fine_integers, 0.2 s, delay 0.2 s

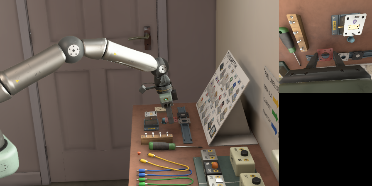R 754 -163 70, 14 -10 -98, 57 82 0, 50. Base. Camera -308 -1557 845, 51 78 -35, 82 -56 -5
75387,-16270,7036,8882,28374,-731,4989,0,0,0

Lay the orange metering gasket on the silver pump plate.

73995,-8013,9729,8879,28408,-735,4942,5,4,0
